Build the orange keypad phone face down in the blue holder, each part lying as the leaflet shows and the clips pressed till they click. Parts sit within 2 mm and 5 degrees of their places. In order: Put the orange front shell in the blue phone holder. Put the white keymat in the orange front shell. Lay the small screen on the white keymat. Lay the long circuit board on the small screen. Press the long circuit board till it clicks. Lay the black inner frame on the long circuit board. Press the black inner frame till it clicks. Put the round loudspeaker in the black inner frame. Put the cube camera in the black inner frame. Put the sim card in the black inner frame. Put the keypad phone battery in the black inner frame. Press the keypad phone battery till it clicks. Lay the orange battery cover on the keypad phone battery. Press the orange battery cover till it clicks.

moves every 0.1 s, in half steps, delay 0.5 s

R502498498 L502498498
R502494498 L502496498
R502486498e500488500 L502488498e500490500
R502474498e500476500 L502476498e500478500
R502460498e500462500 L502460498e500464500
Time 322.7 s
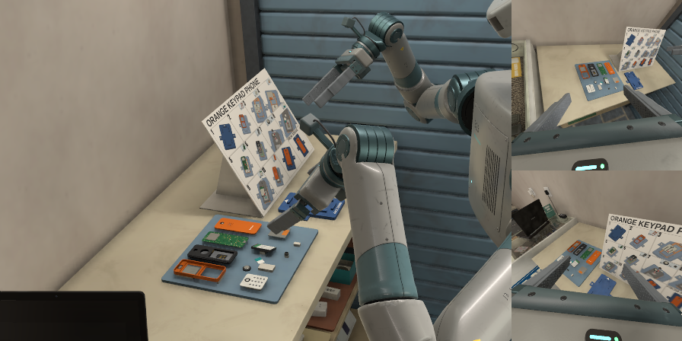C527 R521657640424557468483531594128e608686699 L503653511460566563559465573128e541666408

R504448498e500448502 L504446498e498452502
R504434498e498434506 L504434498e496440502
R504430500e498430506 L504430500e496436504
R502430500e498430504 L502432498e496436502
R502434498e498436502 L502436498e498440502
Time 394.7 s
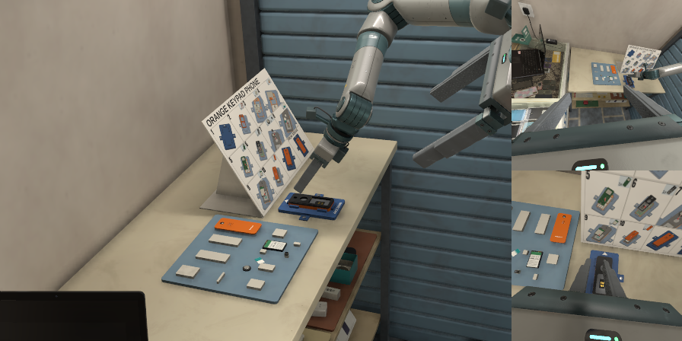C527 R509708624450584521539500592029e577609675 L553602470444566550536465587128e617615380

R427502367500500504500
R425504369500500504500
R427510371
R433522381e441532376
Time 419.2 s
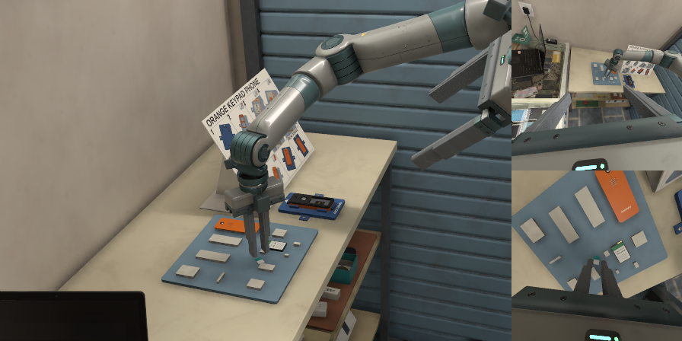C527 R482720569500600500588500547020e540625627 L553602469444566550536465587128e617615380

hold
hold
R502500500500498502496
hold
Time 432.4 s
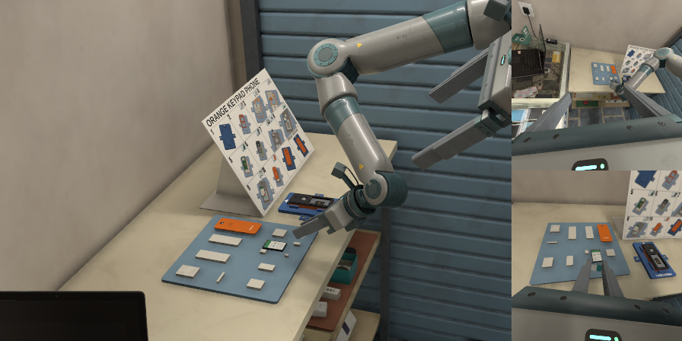C527 R507709574437562547562503579024e534623613 L553602469444566550536465586128e618615380

R523502565484548487500e520484557
R522502563482548491500e522484557
R523502565482548495500
R522502563480548497500
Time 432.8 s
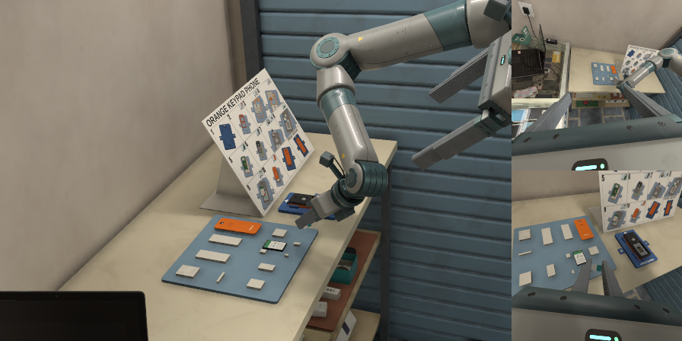C527 R510709585455569556580503560024e537622621 L553602469444566550536465586128e618615380

R522500563480548499500
R520500561480548499500
R520500561480548501500
R520502559480546501500
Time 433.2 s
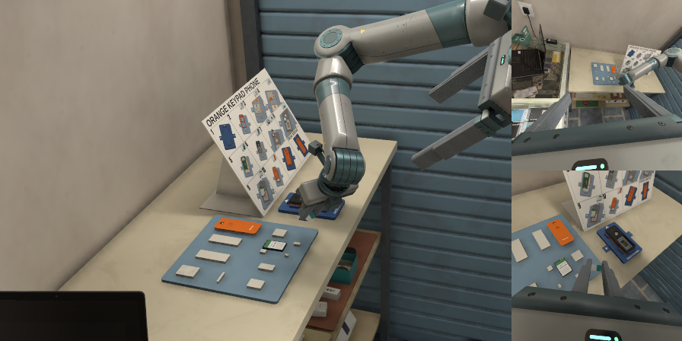C527 R514710595475577559593501538024e540620630 L553602469444566550536465587128e617615380

R520502559480548501500
R520502559480548499500
R520502557480548499500
R520506557482546499500
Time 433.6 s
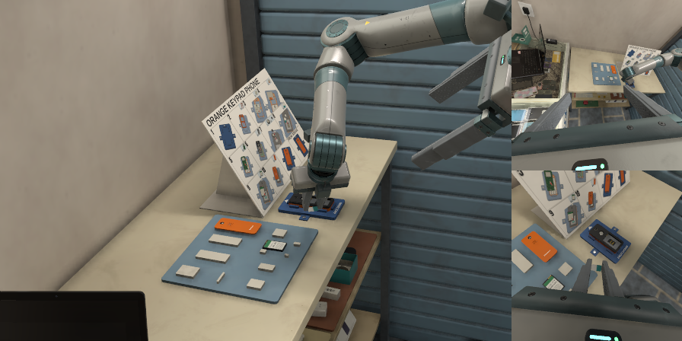C527 R517711604491583555599503513024e545618641 L553602469444566550536465587128e618615380

R520512561484540501500
R517516567488530502500
R515520565492518502500
R514520557496510500500
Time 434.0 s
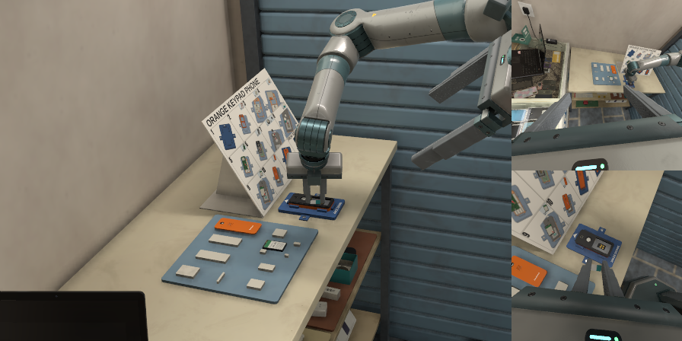C527 R519711613504588547599503487024e552616651 L553602470444566550536465587128e618615380

R508514538
hold
hold
hold
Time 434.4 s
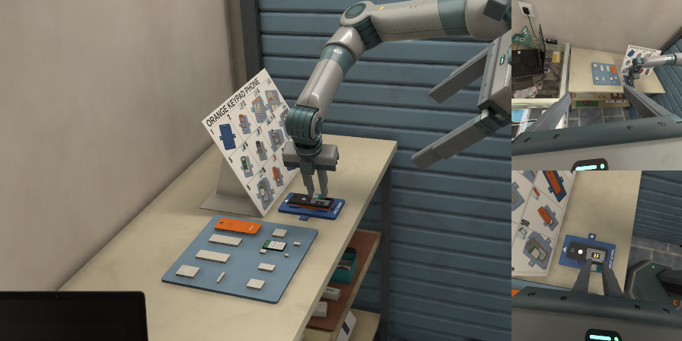C527 R522713621512592538594501467024e559614660 L553602470444566550536465587128e617615380

hold
hold
hold
hold
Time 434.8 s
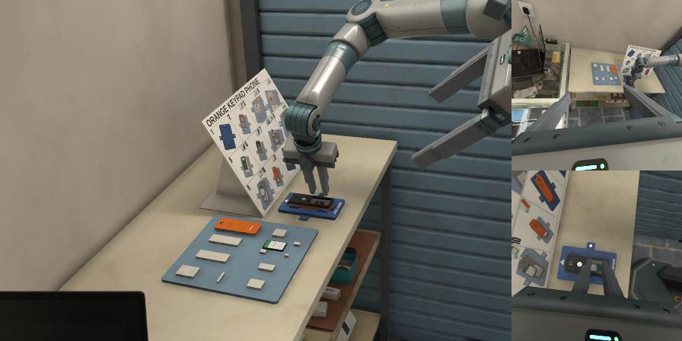C527 R523716630515593534592500461024e563613664 L553602470444566550536465587128e617615380

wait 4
R504508498
R504516498
R504524498500502500500
R504524498
R502522500
R504518500e490504490
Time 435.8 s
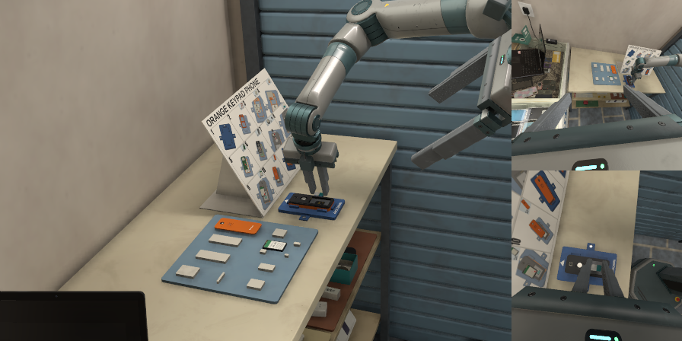C527 R523716630515593534592500461024e563613664 L553602470444566550536465587128e617615380

R504512500
R502506498
hold
hold
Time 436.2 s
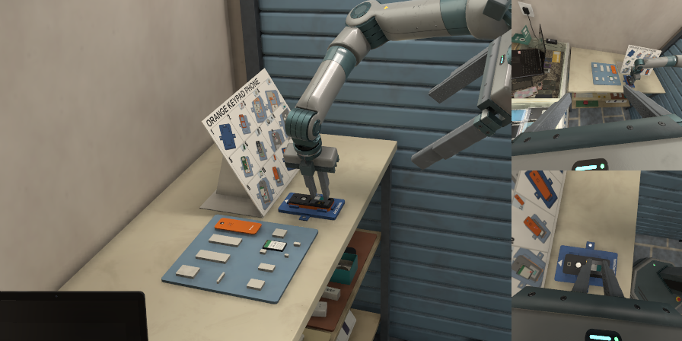C527 R524720630515593534592500460024e563615663 L552602470444566550536465587128e617615380

hold
hold
R502498498
hold
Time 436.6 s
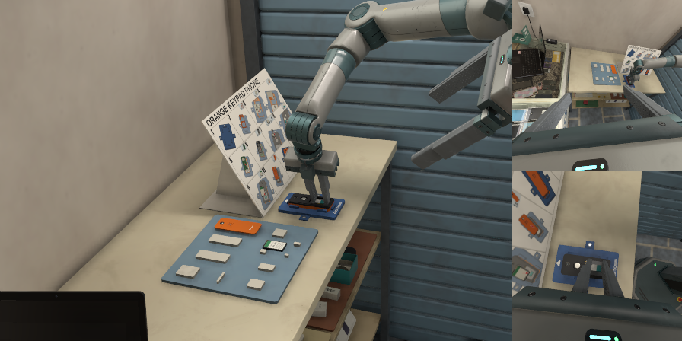C527 R524722630515593534592500460024e562615662 L553602470444566550536465587128e617615380

hold
hold
R502498498500500500510
R502498500500500500504
hold
R502498500
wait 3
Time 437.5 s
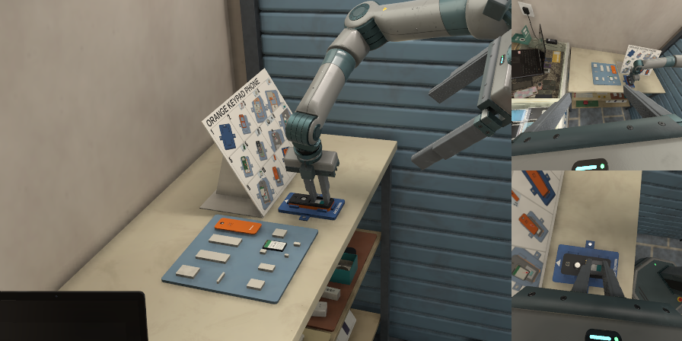C527 R524722630515593534592500460033e562615662 L553602470444566550536465587128e618615380

hold
R502482500
R502464498
R498438494500498500500
R494422490500492500515
R489432484504480500500
R483454475506466500500
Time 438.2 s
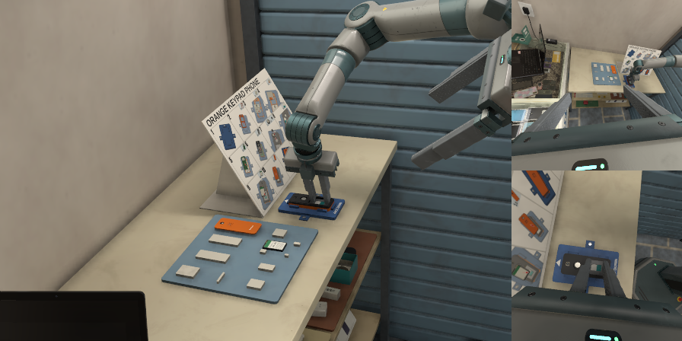C527 R524722630515593534592500460028e562615662 L553602470444566550536465587128e618615380

R477478469506456500500
R471490465508450500500
R468496461508450500500
R468500459508448500500
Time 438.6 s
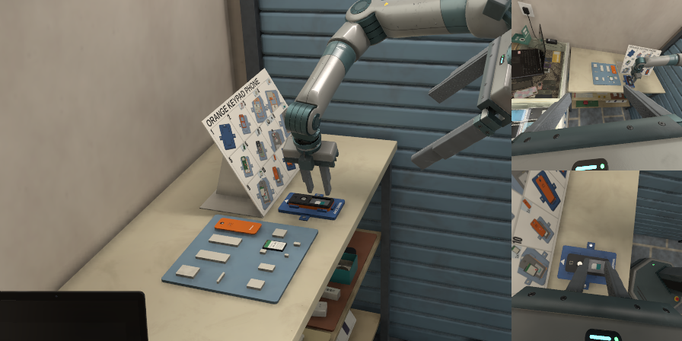C527 R523713629514593535592500462043e563613663 L553602470444566550536465587128e617615380

R470500459508448500500
R470500457508448500500
R470500457508448500500e471500469
R468500457508448500500
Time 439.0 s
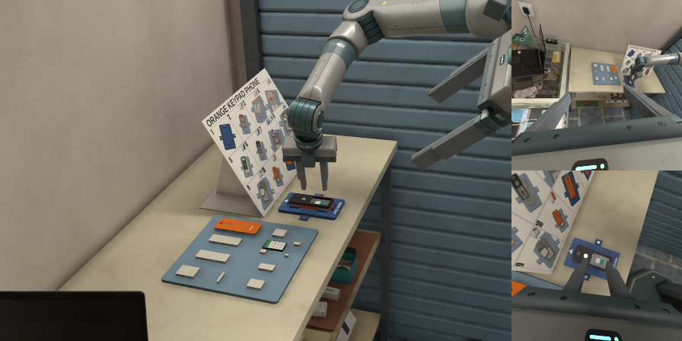C527 R519709625506592540599501484043e560612662 L552602470444566550536465587128e618615380

R466500457508448502500
R466500455508448502500
R466500455506448504500
R468500455506448504500
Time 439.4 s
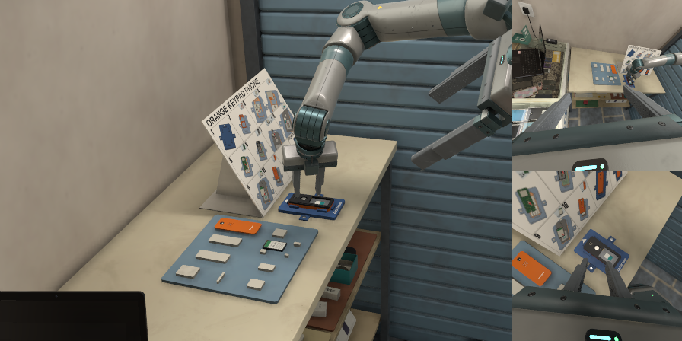C527 R514710619494590544599501511043e556613657 L553602470444566550536465587128e617615380

R468500455504448506500
R468500453504448506500
R468500453506448506500
R466500453506448506500
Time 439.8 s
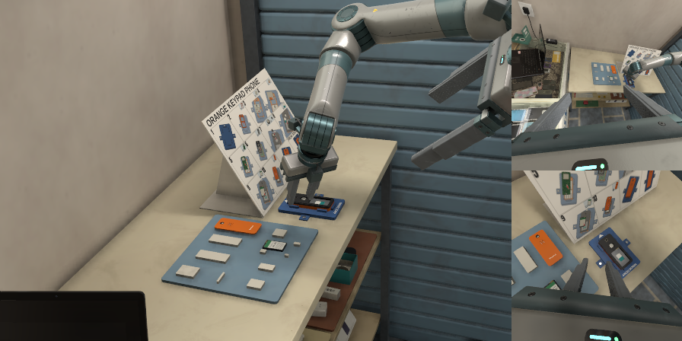C527 R509710613483588544594500535043e552614652 L552602469444566550536465587128e617615380

R468500451506448506500
R468502451504448506500
R470504453504448506500
R470508453504450506500
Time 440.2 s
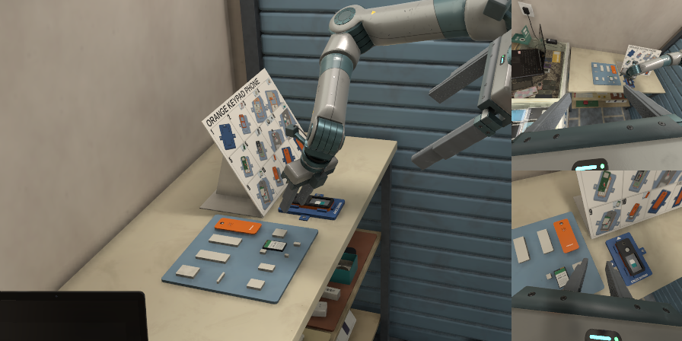C527 R503711605468586539578501562043e551614650 L553602470444566550536465587128e617615380

R468516447504456504500e483502475
R464524443504468504500
R466528443502480502500
R472528453
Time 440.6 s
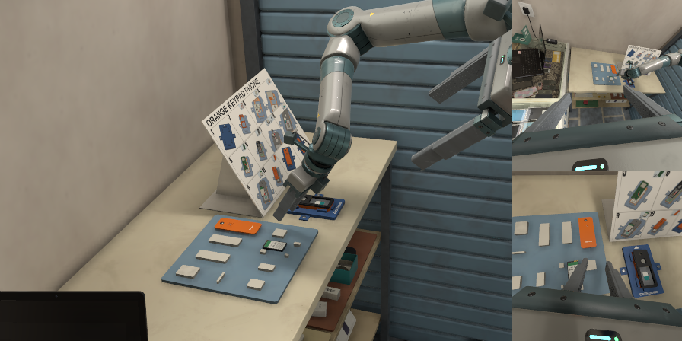C527 R498711597455584531558501581043e549615648 L553602469444566550536465587128e617615380

R483520467
hold
hold
hold
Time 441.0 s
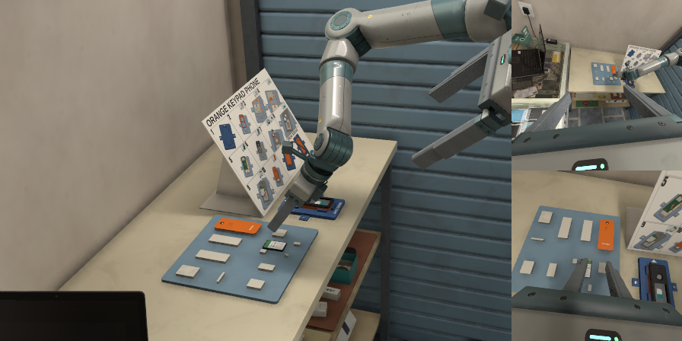C527 R492714589447582522539500592043e548615646 L553602470444566550536465587128e618615380

hold
hold
hold
hold
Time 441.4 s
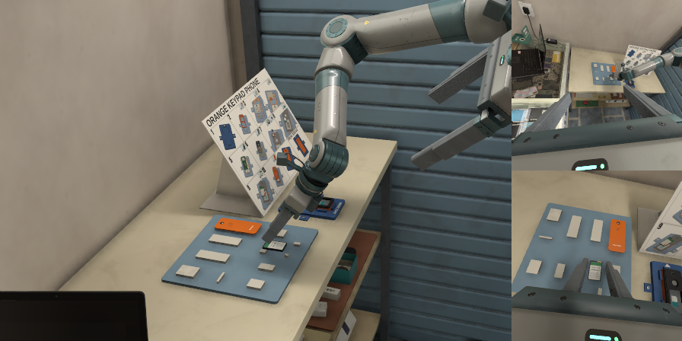C527 R489717584447582521536500593043e545617640 L552602469444566550536465587128e617615380

R502498500
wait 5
R502508500
R504516500
R504524500
R504524500
R502524500
R502520500
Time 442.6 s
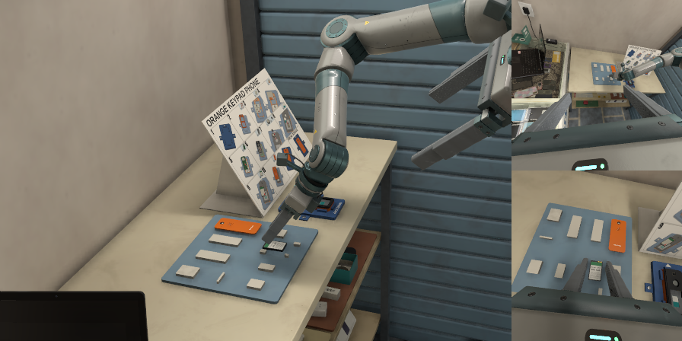C527 R489717584447582521536500593043e545618640 L553602469444566550536465587128e618615380

R502514500
hold
hold
hold
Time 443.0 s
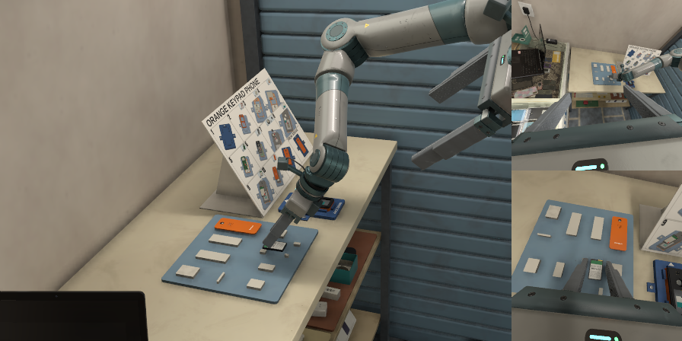C527 R489720584447582521536500593043e545619639 L553602469444566550536465587128e618615380

R502498500500500500486
hold
hold
hold
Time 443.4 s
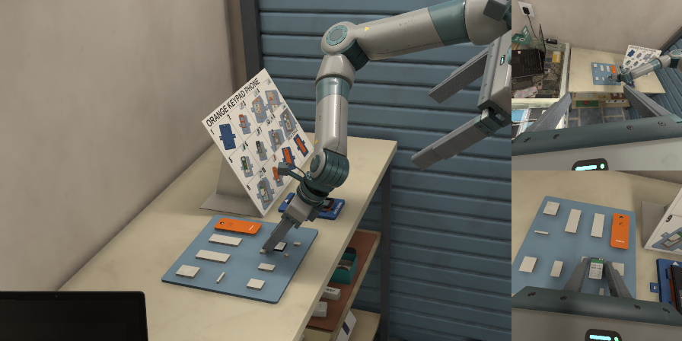C527 R489723584447582521536500593043e545621638 L553602469444566550536465587128e617615380

hold
R502498500500500500495
hold
hold
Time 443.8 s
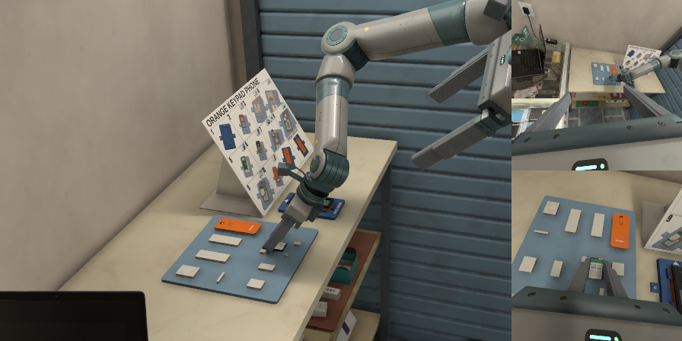C527 R489724584447582521536500593033e545621638 L553602469444566550536465587128e617615380

R502484500
R502468502
R504442504
R512424512
R530432539
R551452570
R568476595500502500500
R576488609
R580494613500504500500e573474589
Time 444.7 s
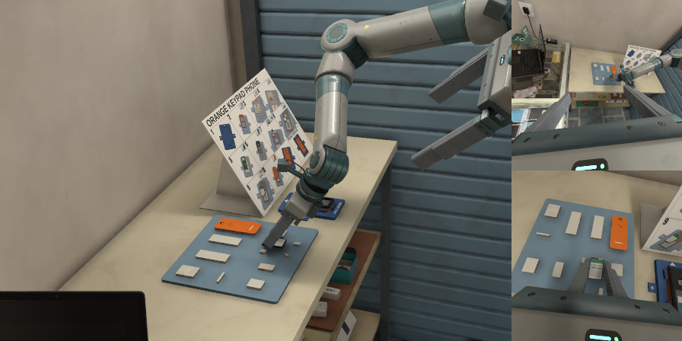C527 R489720584447582521536500593033e545619640 L552602469444566550536465587128e618615380

R582498613
R582500611500504500500
R580504611
R576510605
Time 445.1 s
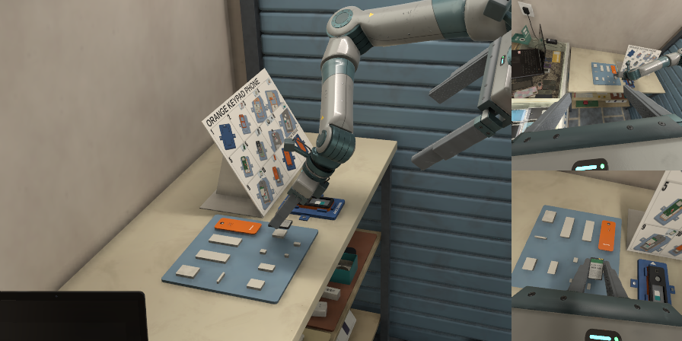C527 R495712592447582521536500593033e550614650 L553602469444566550536465586128e618615380

R568516595500502500500
R555520574
R542518554
R527512531
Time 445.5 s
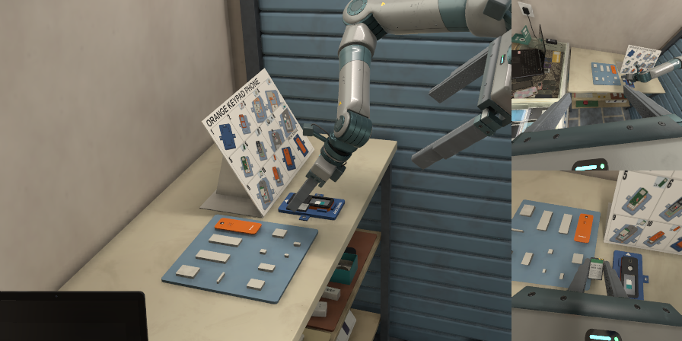C527 R507711610447582521538500593033e563610664 L553602470444566550536465587128e618615380

hold
R506500506
hold
hold
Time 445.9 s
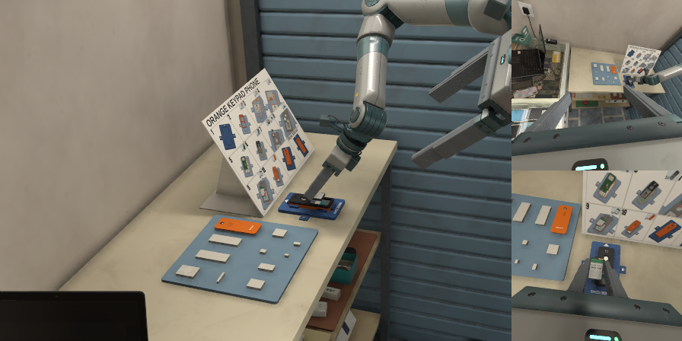C527 R517713625447582522539500592033e575607674 L553602470444566550536465587128e618615380

hold
hold
hold
hold
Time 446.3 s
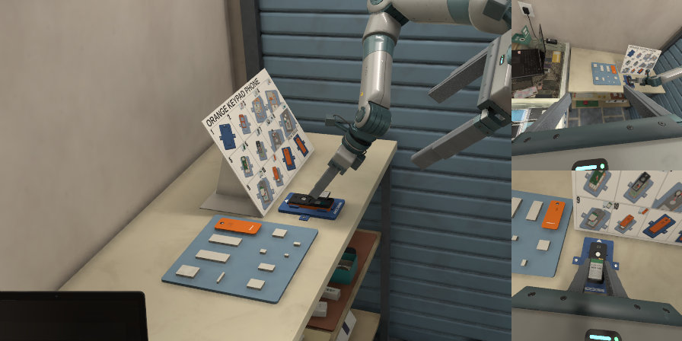C527 R520715629447582522539500592033e579607676 L552602470444566550536465587128e617615380

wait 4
R502508498
R502516498
R502524498500502500500
R502524500
R502518500
hold
R504502498
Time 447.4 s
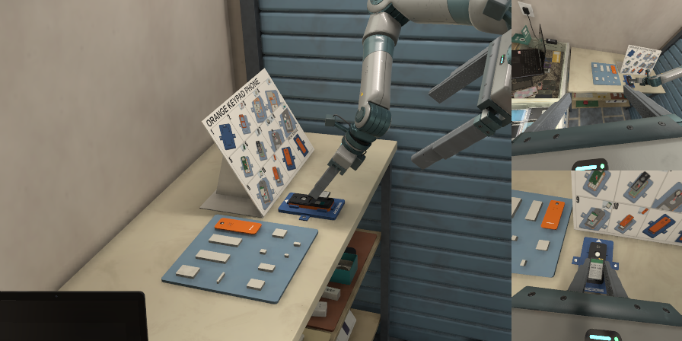C527 R520716629447582522539500592033e579607677 L553602470444566550536465587128e617615380

hold
hold
R502498500500500500510
R502498500500500500509
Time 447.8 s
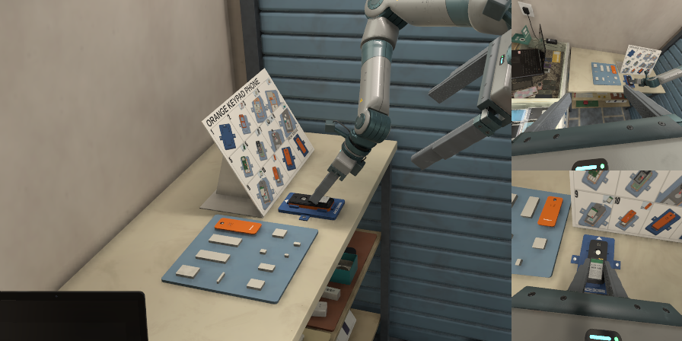C527 R520720629448582523540500592033e577609675 L552602470444566550536465587128e617615380

R502498500
hold
R502496500
R502490500
R502488500
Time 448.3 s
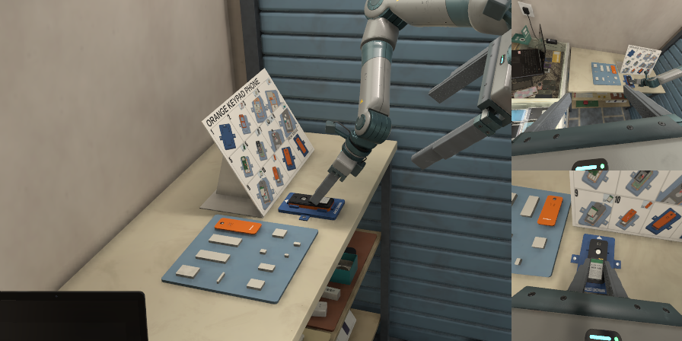C527 R520720629448582523540500592041e577609675 L553602470444566550536465587128e617615380

hold
hold
R502496498
hold
hold
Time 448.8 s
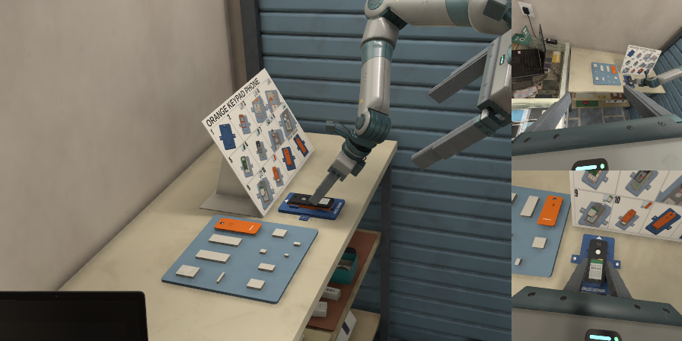C527 R520720629448582523540500592042e577609675 L553602470444566550536465587128e617615380

hold
R502498498500500500467
hold
hold
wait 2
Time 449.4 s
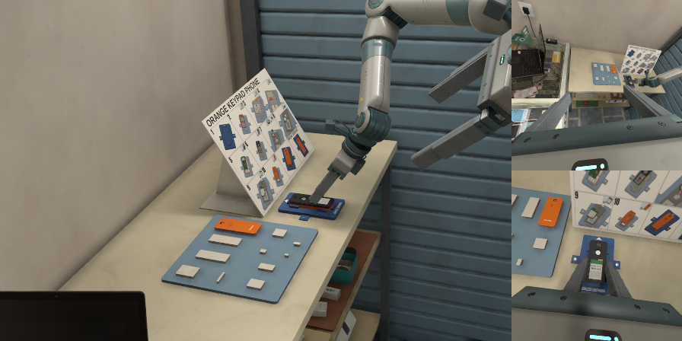C527 R520719629448582523540500592042e577608675 L552602470444566550536465587128e617615380

hold
hold
R502504500
R502510500
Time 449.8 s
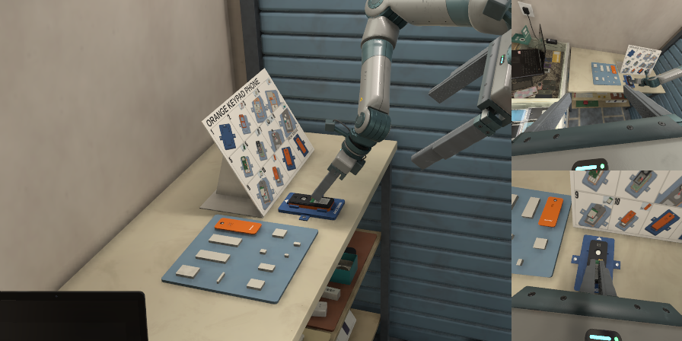C527 R520719629448582523540500592008e577608675 L553602470444566550536465587128e617615380

R502516500
R502518500
R504516500
hold
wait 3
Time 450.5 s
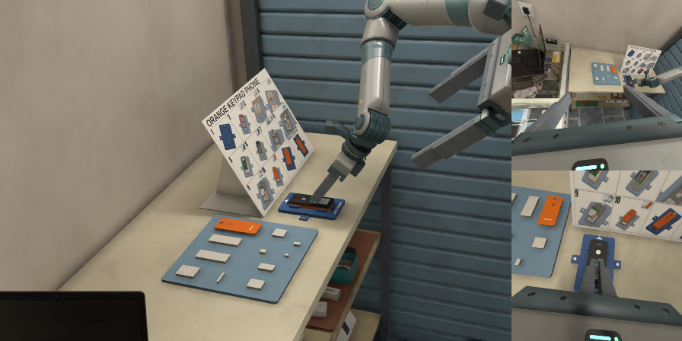C527 R520720629448582523540500592008e577609675 L553602470444566550536465587128e617615380

R502498500
R502478500
R502446498
R496416492
R480424459e486476495
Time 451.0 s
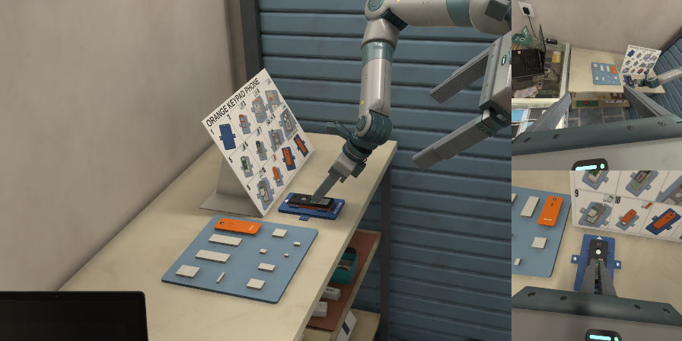C527 R520720629447581523540500592008e576610674 L553602469444566550536465587128e618615380

R455450424500498500540
R432480395500498500540
R419496381500498498539
R411502380
